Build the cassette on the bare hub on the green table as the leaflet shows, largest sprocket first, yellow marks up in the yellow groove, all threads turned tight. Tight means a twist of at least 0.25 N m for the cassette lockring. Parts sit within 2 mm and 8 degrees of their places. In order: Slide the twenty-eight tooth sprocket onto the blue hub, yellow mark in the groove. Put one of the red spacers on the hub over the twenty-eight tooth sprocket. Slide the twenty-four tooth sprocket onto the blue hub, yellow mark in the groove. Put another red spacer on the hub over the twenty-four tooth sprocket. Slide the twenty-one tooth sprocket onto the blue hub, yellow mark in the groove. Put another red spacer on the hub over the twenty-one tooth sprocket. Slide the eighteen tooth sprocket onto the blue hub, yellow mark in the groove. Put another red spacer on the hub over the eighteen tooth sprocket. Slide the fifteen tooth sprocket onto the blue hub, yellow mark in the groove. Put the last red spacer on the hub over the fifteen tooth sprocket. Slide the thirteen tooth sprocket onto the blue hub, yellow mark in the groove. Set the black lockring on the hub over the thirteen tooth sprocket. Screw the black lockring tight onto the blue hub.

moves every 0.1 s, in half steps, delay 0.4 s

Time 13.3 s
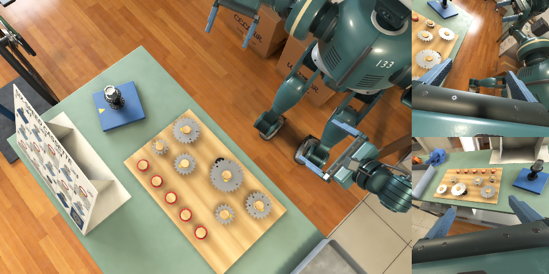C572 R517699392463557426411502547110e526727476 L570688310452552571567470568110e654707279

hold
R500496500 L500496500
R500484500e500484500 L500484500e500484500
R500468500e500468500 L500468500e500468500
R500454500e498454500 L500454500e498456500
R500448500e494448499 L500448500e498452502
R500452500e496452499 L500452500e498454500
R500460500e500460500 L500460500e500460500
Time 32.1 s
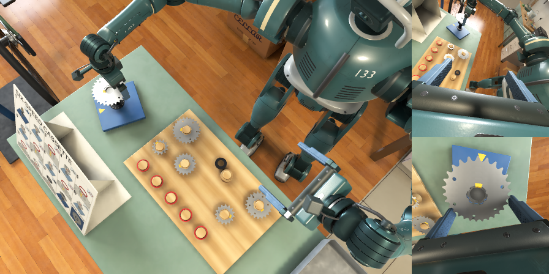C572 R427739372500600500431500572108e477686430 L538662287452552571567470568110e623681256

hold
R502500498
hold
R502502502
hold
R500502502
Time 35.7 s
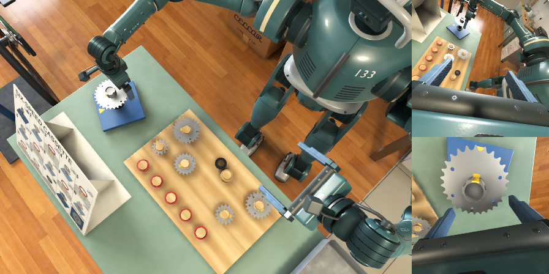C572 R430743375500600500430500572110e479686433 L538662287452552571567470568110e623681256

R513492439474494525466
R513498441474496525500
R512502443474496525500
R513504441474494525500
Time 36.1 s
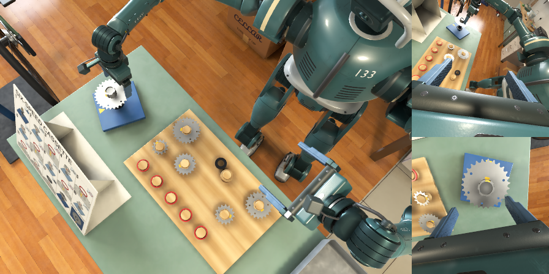C572 R432731366486598486428499569087e481682438 L538662287452552571567470568110e623681256

R515506438474494525500
R517510432474494525500
R521518421477492522500
R526524409480490518500
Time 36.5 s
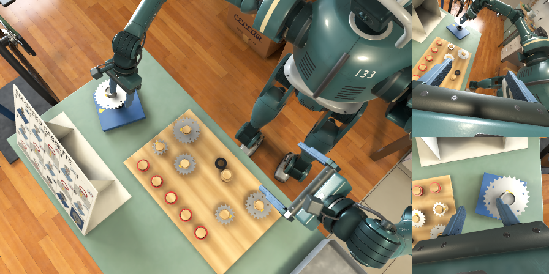C572 R435731356471591469426500568062e482680441 L538662287452552571567470568110e623681256

R525532403487490512500e476542448
R525540405495492503500e474548431
R522548409503492497500e478554424
R524560419505492495500
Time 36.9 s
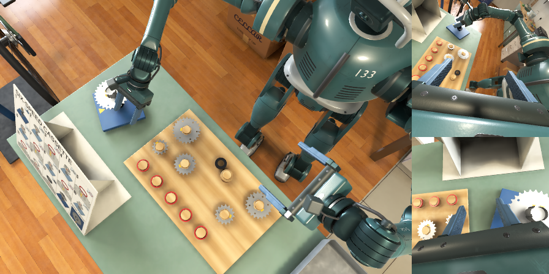C572 R439734340460578452423500564062e482682441 L538662287452552571567470568110e623681256

R518564434502492498500
R514562454500494500500
R507552475497496503500
R504540489495496505500
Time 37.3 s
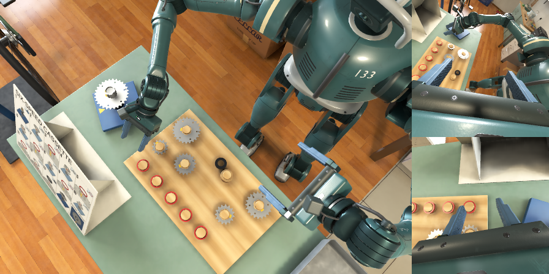C572 R445743320462576447419500559062e477692427 L538662287452552571567470568110e622681256

R502522498
R500506500
hold
hold
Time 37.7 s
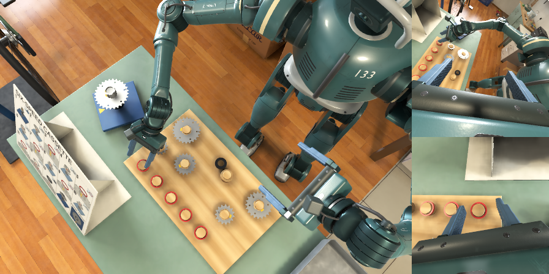C572 R448755311463575445417500556062e477701417 L538662287452552571567470568110e622681256

R504508489
R509514479
R507520485
R501522496
R500522500
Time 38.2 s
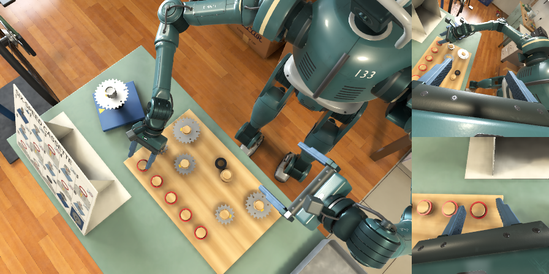C572 R448756311463574444416500555062e477702417 L538662287452552571567470568110e622681256

R500516500
R500512500
R500510500
R500508500
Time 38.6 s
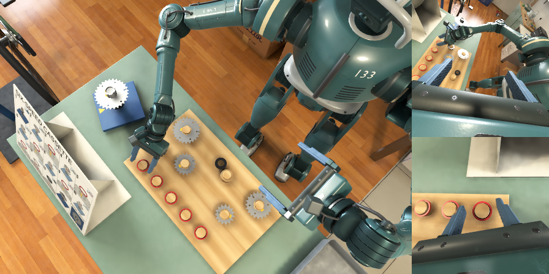C572 R449761309463574444417500555062e478705414 L538662287452552571567470568110e622681256

R500504500
hold
R500500500500500500469
hold
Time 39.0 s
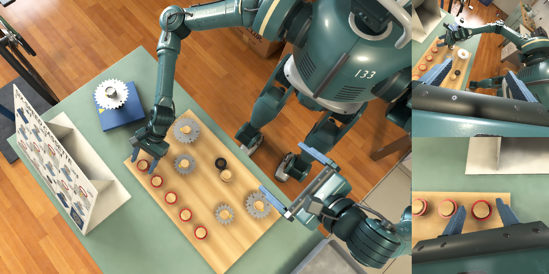C572 R449763308463574444416500555062e478706413 L538662287452552571567470568110e622681256

hold
hold
hold
hold
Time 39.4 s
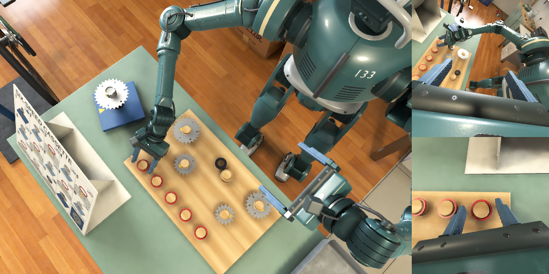C572 R449764308463574444416500555055e478707413 L538662287452552571567470568110e622681256

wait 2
R500480500
R500456500
R497434503500504500500
R494422511500508500500
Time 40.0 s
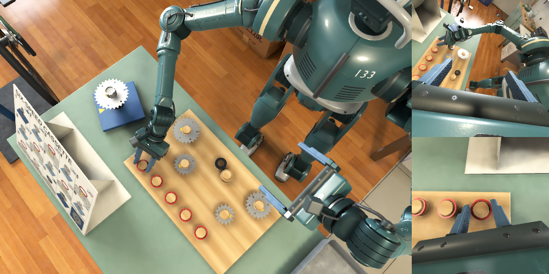C572 R449764308463574444416500555042e478707413 L538662287452552571567470568110e622681256

R485416532500510500500e491456531
R476420556500510500500
R465434576498512500500
R461448586498512500500
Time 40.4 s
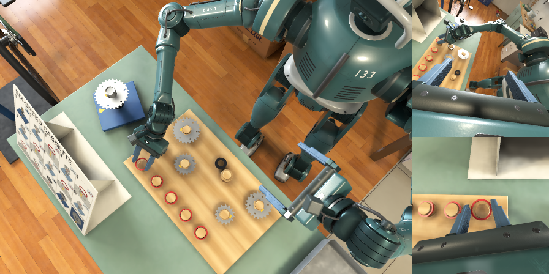C572 R449756309462574444417500556042e477704415 L538662287452552571567470568110e622681256

R458460591500512500500
R457466593502510500500
R457472595500510500500
R458480599500512500500
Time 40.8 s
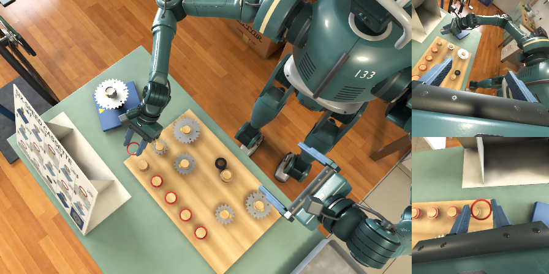C572 R444739320458574447422500562042e477694424 L538662287452552571567470568110e622681256

R456486599500512500500
R457492597500512500500
R461500588500510500500
R467508575502508500500
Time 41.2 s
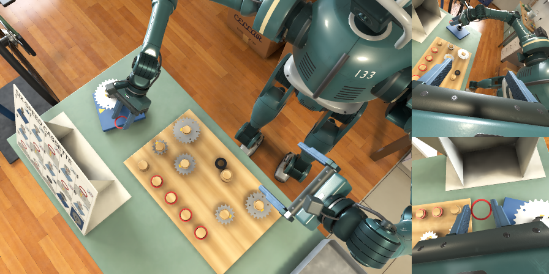C572 R434732339454574451427500568042e481684439 L538662287452552571567470568110e622681256

R479516551502506500500
R488522528500504500500
R495516513
R497506503
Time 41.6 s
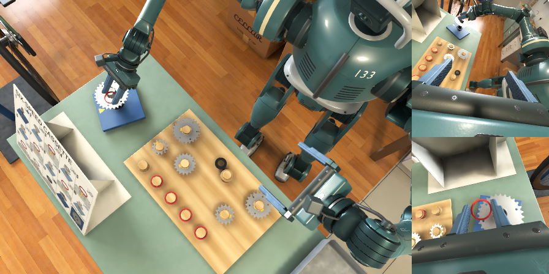C572 R425731359450574455433500574042e488674449 L538662287452552571567470568110e622681256

hold
hold
hold
hold
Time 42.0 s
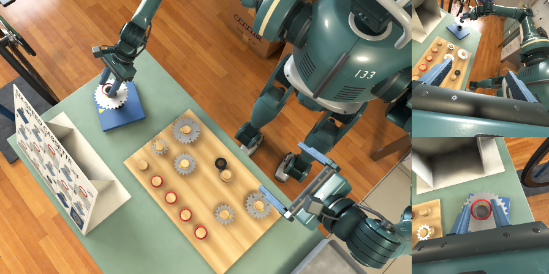C572 R421735367449574457435500576042e489671451 L538662287452552571567470568110e622681256

R502500498
hold
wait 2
R502502500
R502506502
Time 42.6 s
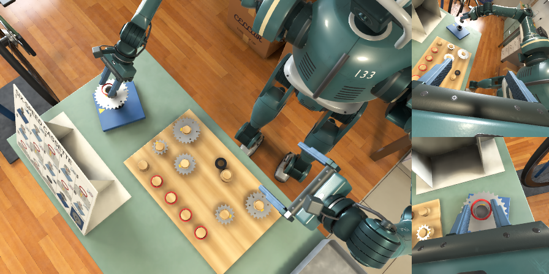C572 R422735366449574457435500576042e489672451 L538662287452552571567470568110e622681256

R502508502
hold
R500504500
hold
hold
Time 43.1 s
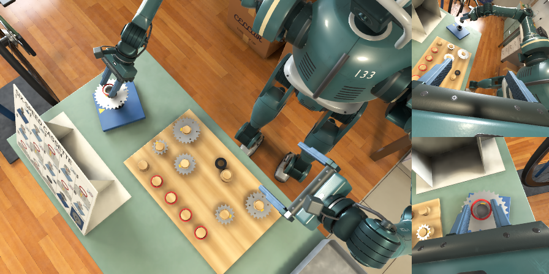C572 R422736367449574456435500576042e489672451 L538662287452552571567470568110e622681256

R502500500
hold
R502502502
hold
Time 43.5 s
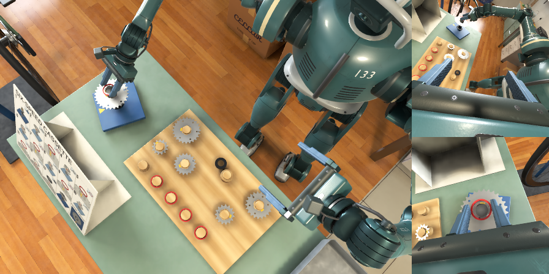C572 R422736367449574457435500576042e489672451 L538662287452552571567470568110e622681256

hold
R498500500
hold
R498502498
hold
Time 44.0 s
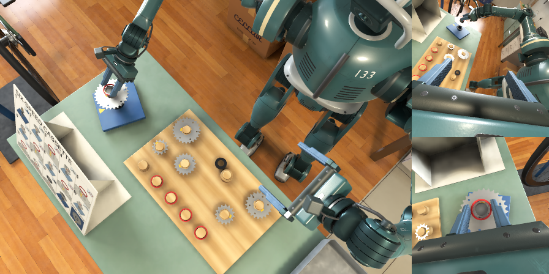C572 R422737367449574457435500576042e489671451 L538662287452552571567470568110e622681256

R500502498
R502502500
hold
hold
hold
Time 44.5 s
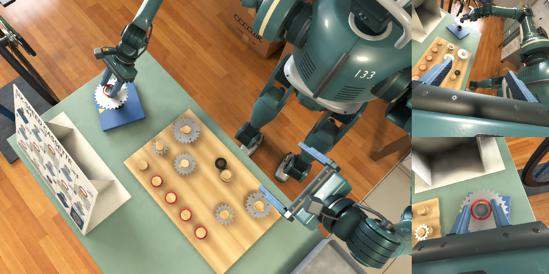C572 R422737367449574457435500576042e489672451 L538662287452552571567470568110e622681256

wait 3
R500508500
R500514500
R500516500
R500516500
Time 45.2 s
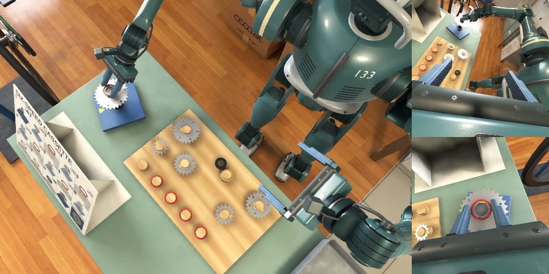C572 R422737367449574457435500576042e489672451 L538662287452552571567470568110e622681256

R500516500
R500514502
R500510502
R500506500500500502512
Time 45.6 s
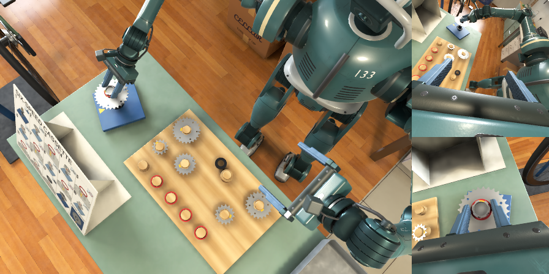C572 R422740367449574456435500576042e489672451 L538662287452552571567470568110e622681256

hold
hold
R500500500
hold
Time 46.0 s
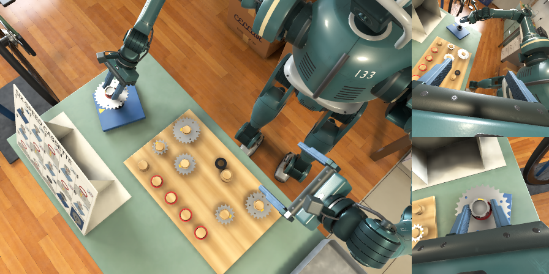C572 R422742367449574456435500576042e488673450 L538662287452552571567470568110e622681256

hold
R500478500
R505458497
R523454489500498498500
R548466476503496497540
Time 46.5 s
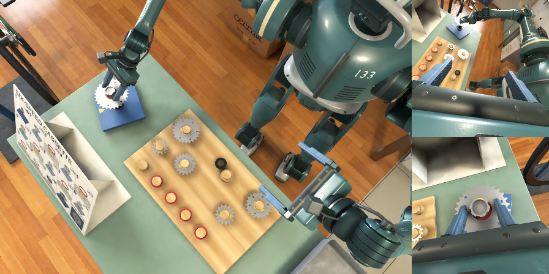C572 R422743367448574456435500576054e488673450 L538662287452552571567470568110e622681256

R573486467503496497540
R587502459502496498540
R593514457500494498540
R593518457500494498536
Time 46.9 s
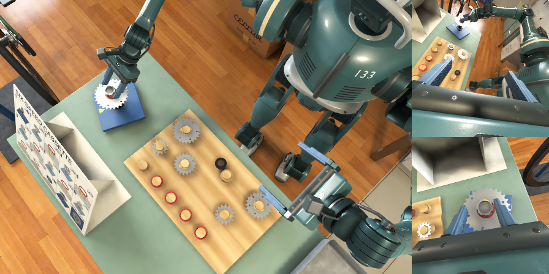C572 R427734365450575456434500575056e490670452 L538662287452552571567470568110e622681256

R593522457503494497500
R593524457503494497500
R593528457503494495500
R593530459506496493500
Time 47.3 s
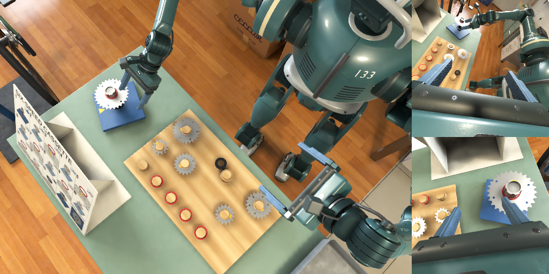C572 R444735358452575455432500573088e490670452 L538662287452552571567470568110e622681256

R591534458508496491500
R586540461508494491500
R575544467506494493500e478552448
R561546474503496495500e485546456
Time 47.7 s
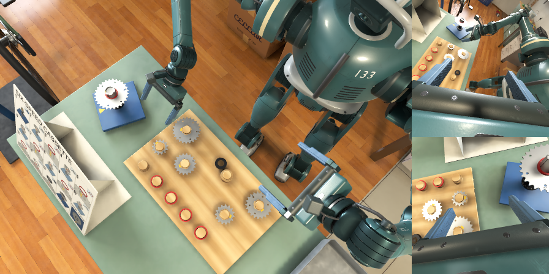C572 R464740349456578456429500571110e486676448 L538662287452552571567470568110e622681256

R539542482503496497500e491534467
R520536492
R507520497
hold
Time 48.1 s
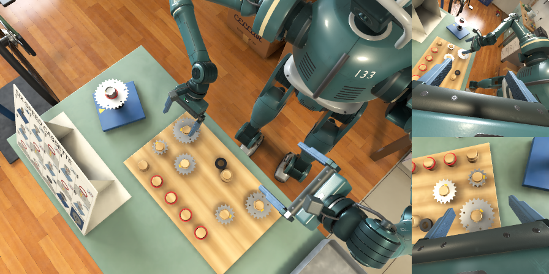C572 R481748342461582458427500568110e481688438 L538662287452552571567470568110e622681256

hold
hold
R500500500
R500502500
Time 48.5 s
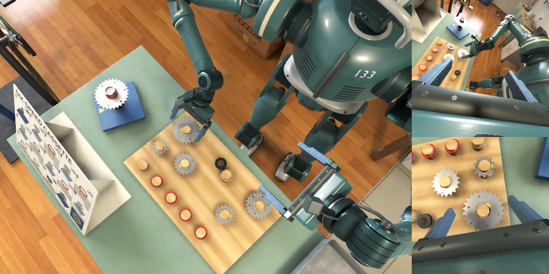C572 R486754341462583458426500567110e480693433 L538662287452552571567470568110e622681256

R500516502502498500500
R500528502502496500500
R500530502
R500524502
R500516502
R500510500
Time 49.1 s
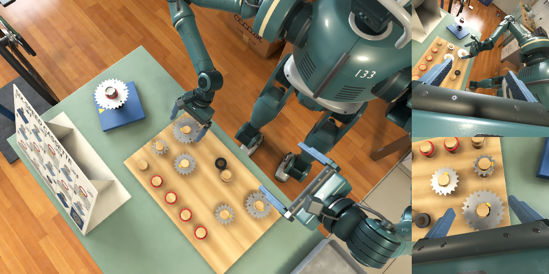C572 R486756341463583458425500566110e480694433 L538662287452552571567470568110e622681256

R500506500
R500504500
hold
hold
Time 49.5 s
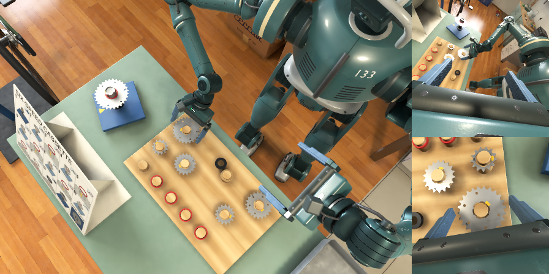C572 R485761341463583458425500566110e480696433 L538662287452552571567470568110e622681256

R500500500500500500476
hold
hold
hold
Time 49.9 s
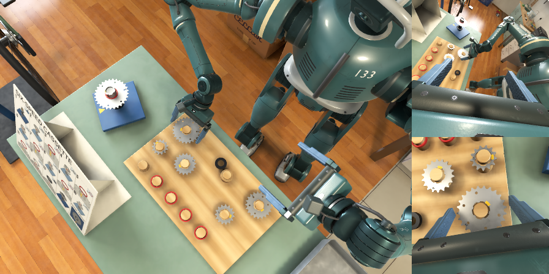C572 R485762341463583458425500566110e480696433 L538662287452552571567470568110e622681256

hold
hold
hold
hold
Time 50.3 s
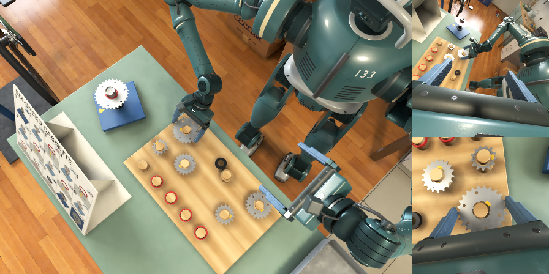C572 R485762341463583458425500566097e480696433 L538662287452552571567470568110e622681256

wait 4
R500480500
R498456500500498500500
R487432503498492500500
R473420511498486500500
R451420520500482500500
R431430528500482500500
R415442535500482500500
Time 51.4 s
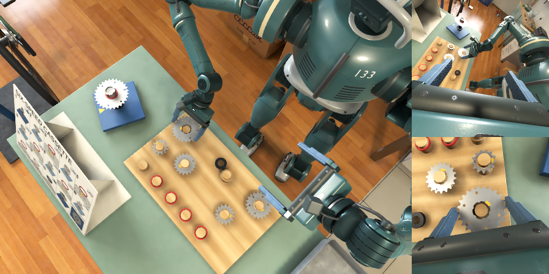C572 R485757341463583458424500565097e480694434 L538662287452552571567470568110e622681256

R410452538500482500500
R405462541498480500500
R403470542498480500500
R403476542500482502500
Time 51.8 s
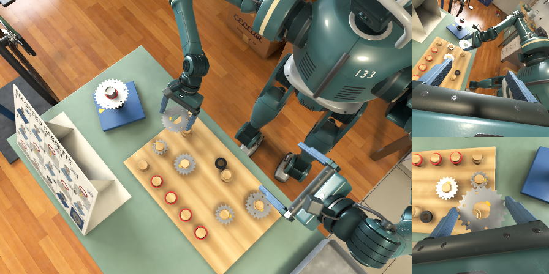C572 R476742345469583454417500556097e484680444 L538662287452552571567470568110e622681256

R403482542502482502500
R402488544502480502500
R405494543500480500500
R414502539500482500500
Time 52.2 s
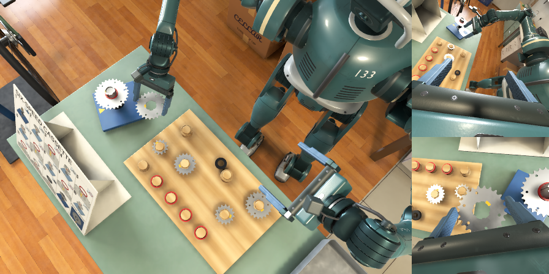C572 R456734353476583449410501543097e490671452 L538662287452552571567470568110e622681256

R427510533502486500500
R450518524502490502500
R472522514500494502500
R489518506
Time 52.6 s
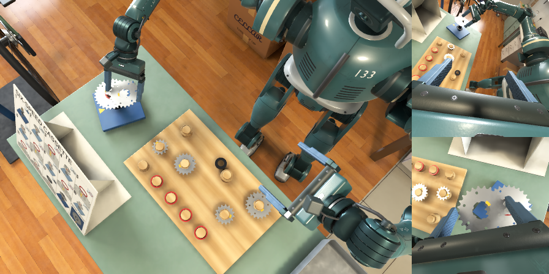C572 R435731361483583447405500530097e489672450 L538662287452552571567470568110e622681256

hold
R500500500502500500500
hold
hold
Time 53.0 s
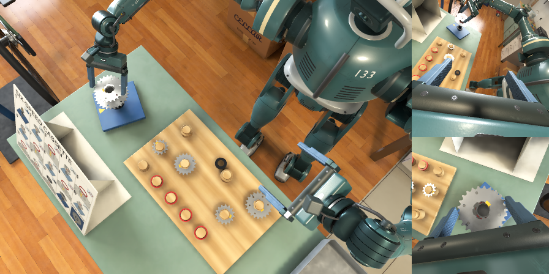C572 R423734366487583445402500522097e485677446 L538662287452552571567470568110e622681256

hold
R502502500500498500500
R502506498
hold
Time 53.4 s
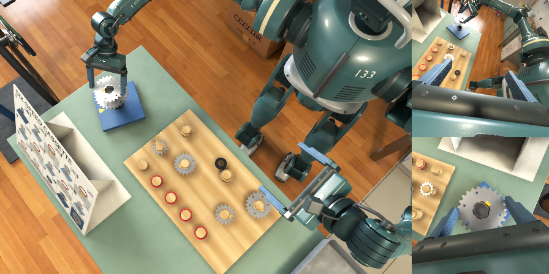C572 R422735366487583446402500522097e485677446 L538662287452552571567470568110e622681256

R500504500
R500502500
hold
R502500500
hold
